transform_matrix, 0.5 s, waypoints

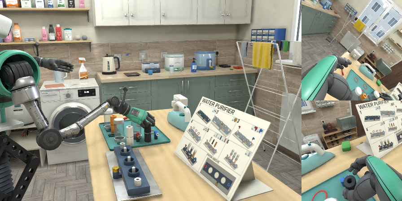R 518 -504 110, 68 8 -73, 12 -99 0, 46, tips 15 16 125, 24 77 125, 6 77 126, -10 40 66, -21 39 60. L 495 95 366, 1 -96 -27, -100 -4 8, 96, tips 15 12 123, 21 -106 124, 4 -106 125, -13 -107 122, -28 -104 102. Base. Camera -580 -1316 570, 79 56 -24, 58 -82 -2
right matrix: 0.720 0.116 0.684 0.518 0.085 -0.993 0.079 -0.504 0.688 0.001 -0.725 0.110; gripper: 0.046; thumb: 0.015 0.016 0.125; index: 0.024 0.077 0.125; middle: 0.006 0.077 0.126; ring: -0.010 0.040 0.066; little: -0.021 0.039 0.060
left matrix: 0.085 -0.996 0.013 0.495 -0.270 -0.035 -0.962 0.095 0.959 0.079 -0.272 0.366; gripper: 0.096; thumb: 0.015 0.012 0.123; index: 0.021 -0.106 0.124; middle: 0.004 -0.106 0.125; ring: -0.013 -0.107 0.122; little: -0.028 -0.104 0.102
base: 0.000 0.000 0.000

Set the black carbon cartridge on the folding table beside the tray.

right matrix: 0.720 0.116 0.684 0.518 0.084 -0.993 0.079 -0.504 0.689 0.001 -0.725 0.094; gripper: 0.027; thumb: 0.015 0.024 0.124; index: 0.024 0.067 0.125; middle: 0.006 0.065 0.126; little: -0.022 0.039 0.059
left matrix: 0.084 -0.996 0.015 0.495 -0.271 -0.037 -0.962 0.095 0.959 0.077 -0.273 0.366
